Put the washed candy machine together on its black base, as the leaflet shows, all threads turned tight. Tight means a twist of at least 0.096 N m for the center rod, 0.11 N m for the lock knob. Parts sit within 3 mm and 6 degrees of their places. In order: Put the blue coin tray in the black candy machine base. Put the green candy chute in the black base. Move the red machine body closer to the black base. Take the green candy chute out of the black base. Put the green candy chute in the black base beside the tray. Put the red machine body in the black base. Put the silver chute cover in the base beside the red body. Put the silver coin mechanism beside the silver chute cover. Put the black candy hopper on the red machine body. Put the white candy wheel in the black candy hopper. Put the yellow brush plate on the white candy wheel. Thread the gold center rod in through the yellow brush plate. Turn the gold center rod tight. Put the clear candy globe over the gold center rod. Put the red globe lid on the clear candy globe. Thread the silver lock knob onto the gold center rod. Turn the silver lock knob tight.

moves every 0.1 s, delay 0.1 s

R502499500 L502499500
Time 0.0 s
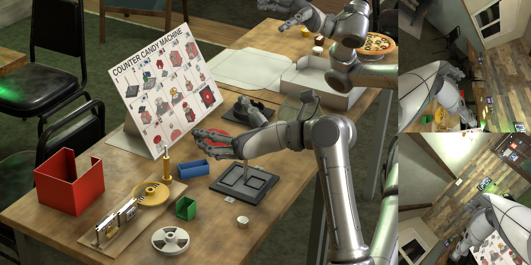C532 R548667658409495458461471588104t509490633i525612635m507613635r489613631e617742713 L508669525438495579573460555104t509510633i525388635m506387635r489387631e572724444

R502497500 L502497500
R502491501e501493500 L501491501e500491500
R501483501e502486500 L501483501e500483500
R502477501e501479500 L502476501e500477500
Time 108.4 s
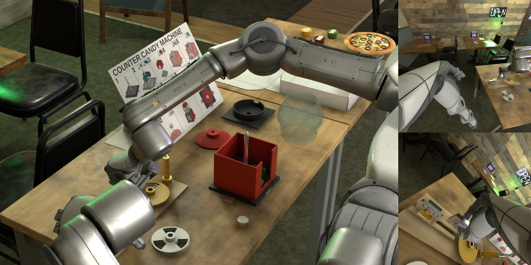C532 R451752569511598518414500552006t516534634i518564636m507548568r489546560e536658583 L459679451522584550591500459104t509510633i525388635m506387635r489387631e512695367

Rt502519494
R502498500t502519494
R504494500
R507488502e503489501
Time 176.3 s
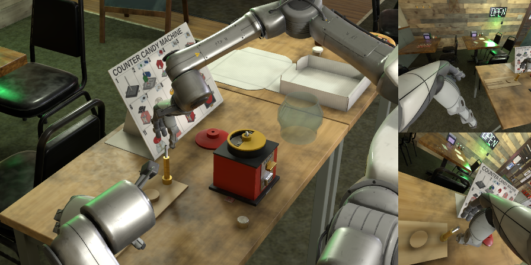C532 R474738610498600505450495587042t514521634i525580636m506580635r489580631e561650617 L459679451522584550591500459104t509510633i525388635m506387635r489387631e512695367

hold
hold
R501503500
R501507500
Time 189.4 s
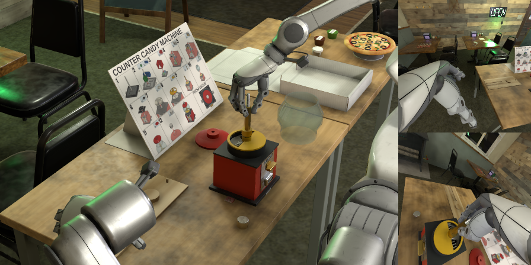C532 R530715610495600497404494474011t516536634i526562636m506565635r489558631e634633634 L459679451522584550591500459104t509510633i525388635m506387635r489387631e512695367

R501500500t499495500i500512499m500508500r500508499
Rt500498500i499505499m500502500r500509500
Ri498499500m500498501r500506500
hold
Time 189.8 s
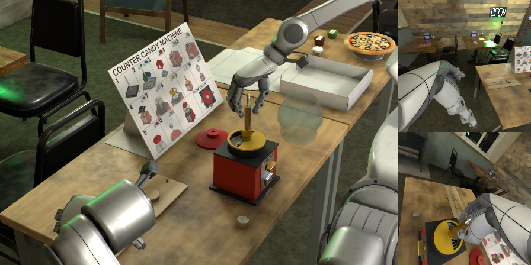C532 R530715610495600497404495474026t515530634i526572635m506572635r489569631e633633634 L459679451522584550591500459104t509510633i525388635m506387635r489387631e512695367

R501499500500495500500
R501499500500486500500
R501500501500473500500
R501500502500459500500
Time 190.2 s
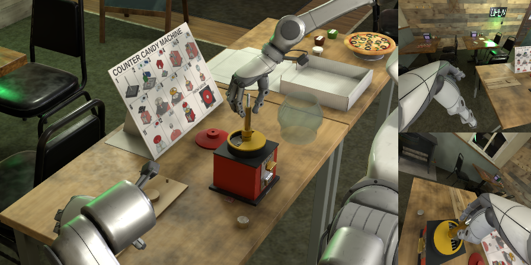C532 R530715610496600497409495460024t515530634i525570636m506570636r489571631e633636636 L459679451522584550591500459104t509510633i525388635m506387635r489387631e512695367

R500499502500450500500
R500499501500446500500
R499499500500445500500e446510502
R499499499500445499500
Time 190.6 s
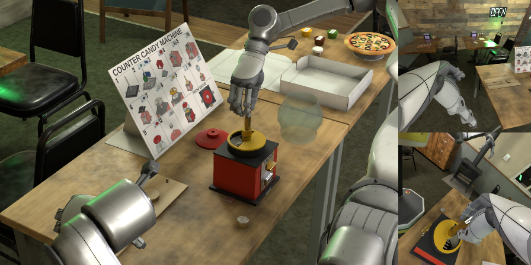C532 R530715611499600495460495408024t515531634i525570636m506570636r489571631e622645640 L459679451522584550591500459104t509510633i525388635m506387635r489387631e512695367

R500498499500445499500
R500499499501445499500
R500499500501445499500e443502485
R500499499502445498500
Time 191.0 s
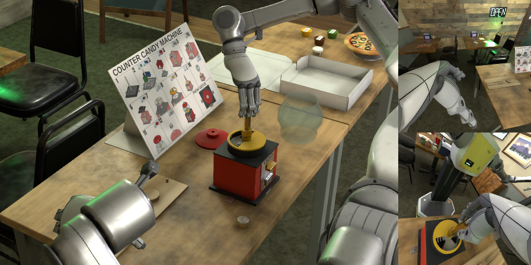C532 R529715610502600495540495408024t515531634i525570636m506570636r489571631e600648638 L459679451522584550591500459104t509510633i525388635m506387635r489387631e512695367

R500499499502444499500
R500499498502444499500e461487478
R500499499502445499500e467470472
R501498499502445499500e475467473
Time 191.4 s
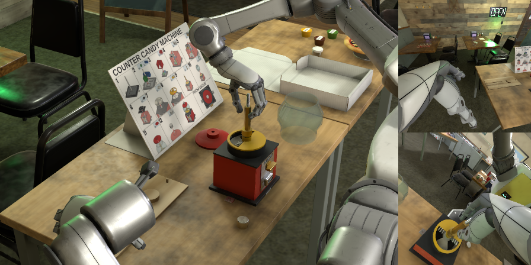C532 R529715610504600498594496467024t515531634i525570636m506570636r489571631e582646630 L459679451522584550591500459104t509510633i525388635m506387635r489387631e512695367

R501498499502445500500e484467475
R502499500502444500500e493469479
R502498500502444500500
R502498500502445500500
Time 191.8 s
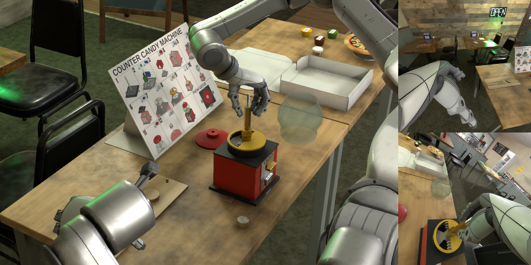C532 R529715610504600503588496546024t515531634i525570636m506570636r489571631e576632621 L459679451522584550591500459104t509510633i525388635m506387635r489387631e512695367

R502498501502445501500e517482499
R502498501501445501500
R503498500501445501500
R503499500501445501500
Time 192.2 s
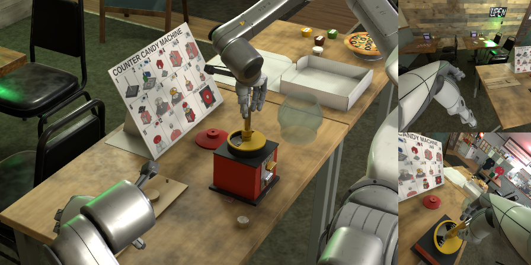C532 R529715610500600504527496596024t515531634i525570636m506570636r489571631e584625621 L459679451522584550591500459104t509510633i525388635m506387635r489387631e512695367

R502499500501445501500
R502498500500445501500
R503498501500453501500
R503499501500465501500
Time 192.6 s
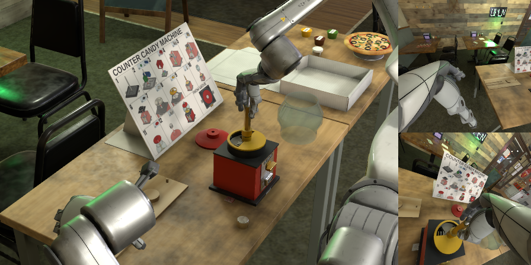C532 R529715610497600503443496582024t515531634i525570636m506570636r489571631e610626630 L459679451522584550591500459104t509510633i525388635m506387635r489387631e512695367

R501499500500479502500
hold
R501499500500498501500
hold
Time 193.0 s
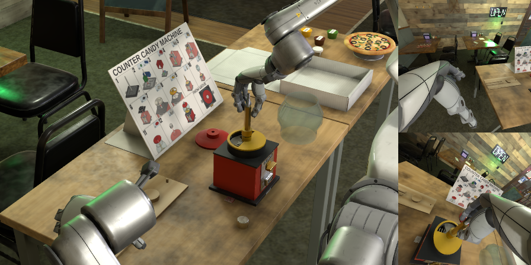C532 R529715610495600503429495570024t515531634i525570636m506570636r489571631e617628632 L459679451522584550591500459104t509510633i525388635m506387635r489387631e512695367

hold
Rt501503500i500496500m500496500r500497500
Rt501505500i500495500m500494500r500495500
R501499500i500494500m500494499
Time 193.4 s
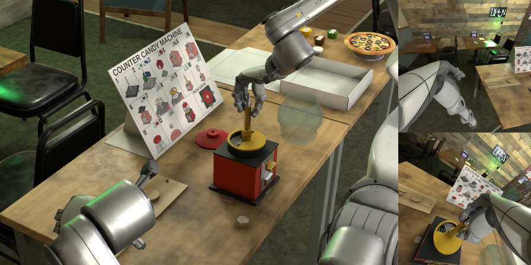C532 R529715610495600503429495570020t515532634i525568636m506568636r489569631e617628632 L459679451522584550591500459104t509510633i525388635m506387635r489387631e512695367

Rt501504500i500494500m500494499r500495500
Rt501504500i500494500m500494500r500495500
Ri500494500m500498500r500495500
Rt500504499i499497499r500494500
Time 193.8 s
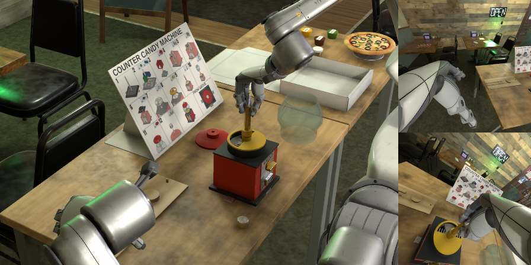C532 R529715610495600503429495570011t516536634i525563636m506562636r489563631e617628632 L459679451522584550591500459104t509510633i525388635m506387635r489387631e512695367

Rt501511496i499494497m500498498
Rt501516494i498492496m500496497
Rt501512496i499493497
R501499501500505500500t501512496i498492497m500495498r500498500
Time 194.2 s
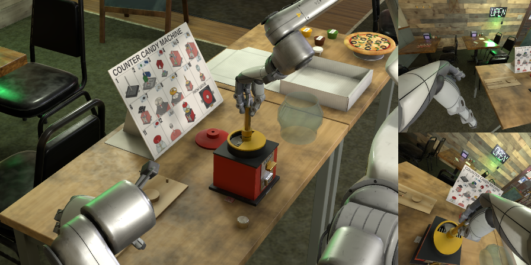C532 R529715610495600503429495570008t516538634i525562635m506563635r489558631e617628632 L459679451522584550591500459104t509510633i525388635m506387635r489387631e512695367

R501499501500514500500t501512497
R501499500500527500500t501512497e466491490
R501499500500542500500t501512497
R501499500500551500500t501513496e442493481
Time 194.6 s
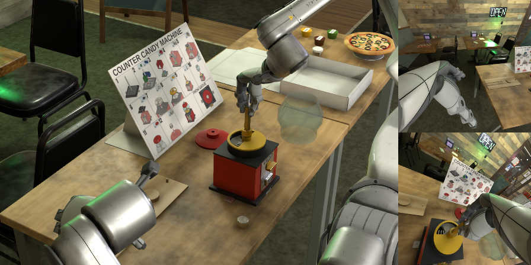C532 R529715610496600503452495588008t516538634i525562635m506562635r489556631e610626630 L459679451522584550591500459104t509510633i525388635m506387635r489387631e512695367

R501500500500555500500t501515495i499490497
R501500501500556499500t501517494m500495498
R501499501500556499500t501518494i498489496m500494498e457510486
R501500501500555499500t501518494
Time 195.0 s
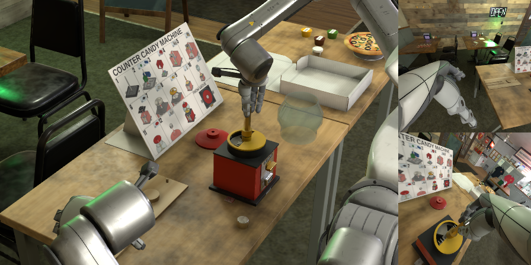C532 R529715610499600505531496595007t516538634i526561636m506562635r489556631e588626623 L459679451522584550591500459104t509510633i525388635m506387635r489387631e512695367

R502500501500555500500t501518494
R502500501500555500500t501518493i498490496e481518500
R502500501499555500500t501518493
R502500501499556500500t501518493
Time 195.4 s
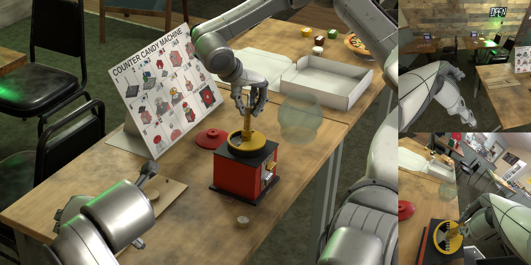C532 R529715610504600504594495533007t516538634i525561636m506562635r489556631e577634622 L459679451522584550591500459104t509510633i525388635m506387635r489387631e512695367

R503500501499556500500t501517494e503518511
R503500501499555500500t501517494
R503500501499556501500t501518494
R503500501499556501500t501518494e527510518
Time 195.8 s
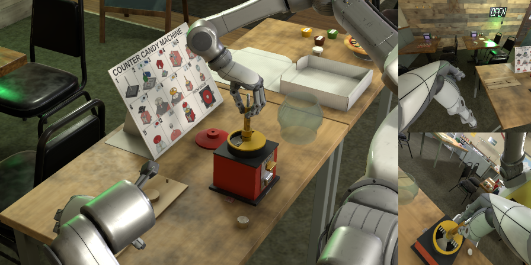C532 R529715610506600500592495462007t516538634i525561635m506561635r489556631e579639626 L459679451522584550591500459104t509510633i525388635m506387635r489387631e512695367

R503500501499556501500t501518494
R503499500499556501500t501518494
R503499500499556501500t501518494
R503500500499556501500t501518494e551497512
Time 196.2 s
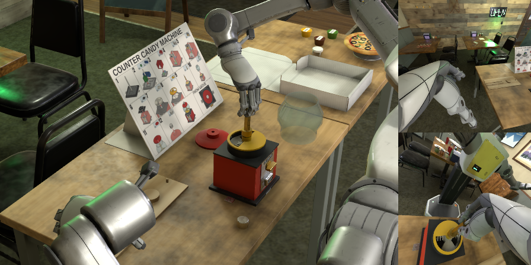C532 R529715610504600497535496406007t516537634i525560635m506561635r489556631e593641633 L459679451522584550591500459104t509510633i525388635m506387635r489387631e512695367

R503500500499556502500t501518494
R503499500499555502500t501518494i498491497
R503500500499556501500t501518494
R502500500499556501500t501518494e549499500
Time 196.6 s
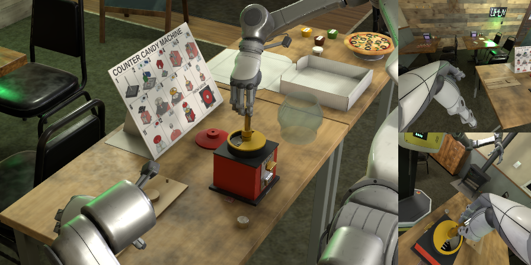C532 R529715610500600496455496411007t516538634i525561635m506561635r489556631e616639637 L459679451522584550591500459104t509510633i525388635m506387635r489387631e512696367

R502500500500555502500t501518493
R502499500500547502500t501517494i498490496e525484491
R502499499499535502500t501517494e511484491
R501499499499521502500t501516494m500494497
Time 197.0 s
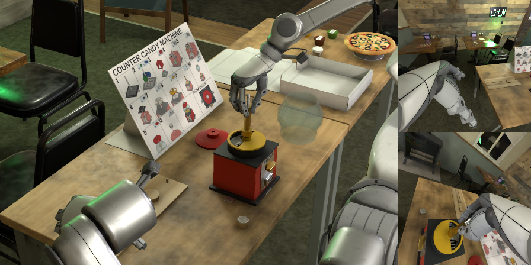C532 R529715610497600497407496465007t517538634i525561636m506562635r489556631e632634635 L459679451522584550591500459104t509510633i525388635m506387635r489387631e512695367

R501499500500509501500t501517494
Rt501517494
Rt500514495i498492497m500495498
Rt500511496i498493497m500496498
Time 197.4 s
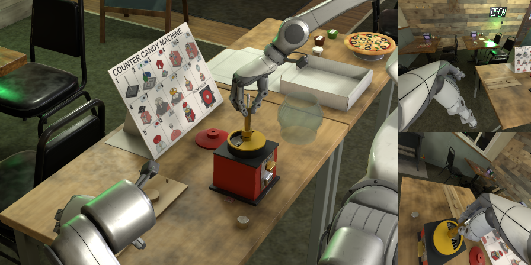C532 R529715610495600497403495477008t516538634i525561636m507562635r489556631e633630633 L459679451522584550591500459104t509510633i525388635m506387635r489387631e512695367

Rt500511496
Rt500512496
R501499499t500512497
Rt500512497i499493498
Rt500512496
Rt500513496
R501500499t500514495i498492497m500495498
Rt500511497i498494498m500496499
Rt500504499i500498499m500499499
Rt500499500i500501500m500501500
Rr500501500
Rt500499500i500501500m500501500r500502500
Ri500501500m500502500
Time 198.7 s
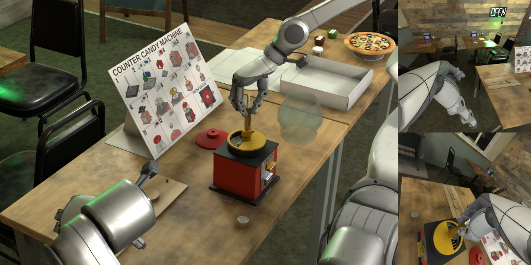C532 R529715610495600497403495477011t516536634i525562636m506563635r489557631e633630633 L459679451522584550591500459104t509510633i525388635m506387635r489387631e512695367

Rt500497500i500504500m500504500r500504500
Rt499494500i500509500m500508500r500508500
Rt499494500i500507500m500507500r500511500
Rt500497500m500504500r500509500
R501499500500498500500t500501500i499501500r500506500
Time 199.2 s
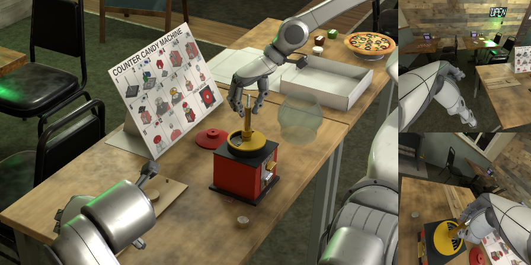C532 R529715609495600497403495477023t515530634i526570636m506570635r489565631e632630633 L459679451522584550591500459104t509510633i525388635m506387635r489387631e512695367

R501499501500491500500i499500500m500499500
R502500501500481500500t500501500
R502500501500466500500
R502500501500453500500
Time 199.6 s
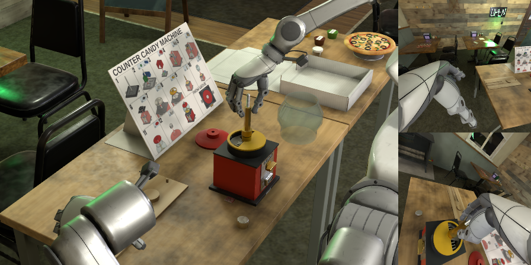C532 R529715609496600497407495463023t515531634i525570636m506570635r489571631e633635636 L459679451522584550591500459104t509510633i525388635m506387635r489387631e512695367

R501500501499447500500
R500499500499445500500
R500499500500444500500
R500499499500445500500
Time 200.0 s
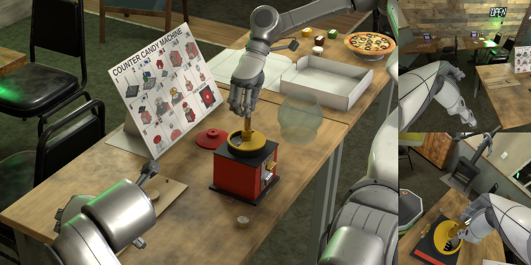C532 R530715610499600495457495410023t515531634i525570636m506570635r489571631e621645640 L459679451522584550591500459104t509510633i525388635m506387635r489387631e512695367

R500500499501445499500e439503491
R501500500501445499500
R501499500502445498500
R500499499502444499500
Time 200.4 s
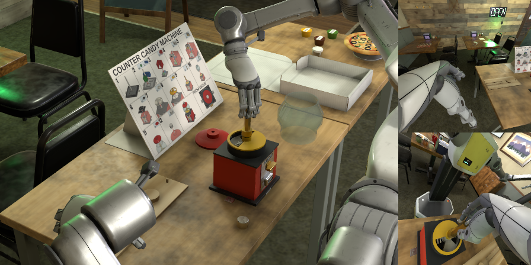C532 R530715610501600495536495407023t515531634i525570636m506570635r489571631e598648637 L459679451522584550591500459104t509510633i525388635m506387635r489387631e512695367

R500499499502444499500e457493480
R501499499502445499500e464484478
R501499500503445499500e470470473
R501499500503445499500e477466473
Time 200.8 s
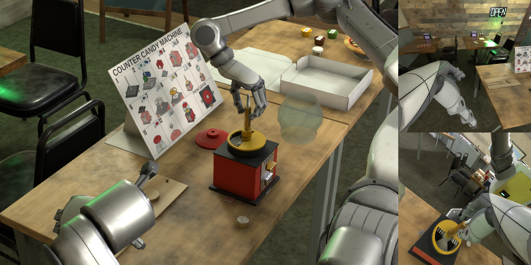C532 R529715610504600498593496464023t515531634i525570636m506570635r489571631e582645630 L459679451522584550591500459104t509510633i525388635m506387635r489387631e512695367

R501498500502445500500e486465475
R502498501502445500500
R502498501502445500500e505477489
R502498501502444500500
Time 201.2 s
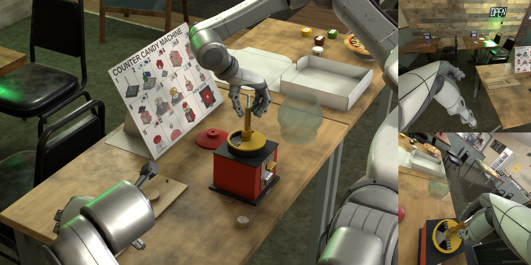C532 R529715609503600503590496543023t515531634i525570636m506570635r489571631e577632621 L459679451522584550591500459104t509510633i525388635m506387635r489387631e512695367

R502498501502444500500
R501498501501445501500
R501498501501445501500
R502499501501445501500
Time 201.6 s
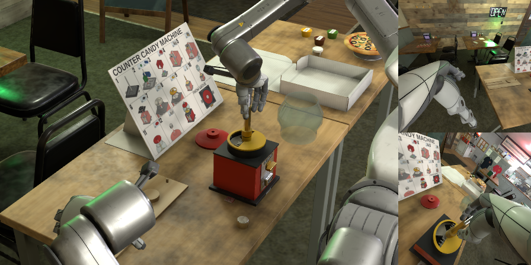C532 R529715610500600505530495595023t515531634i525570636m506570635r489571631e586625622 L459679451522584550591500459104t509510633i525388635m506387635r489387631e512695367

R502498500500445501500
R502498500500448501500
R502498500500459502500
R502498500500472502500e533505508
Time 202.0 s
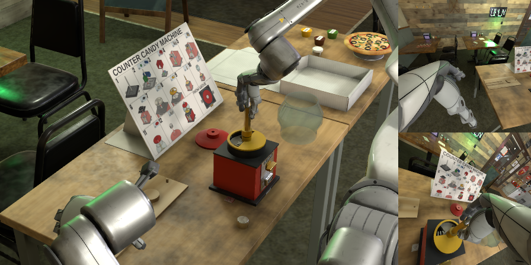C532 R529715610497600503453496588023t515531634i525570636m506570635r489571631e607626629 L459679451522584550591500459104t509510633i525388635m506387635r489387631e512695367

R501499500500485502500
R500499500
hold
hold
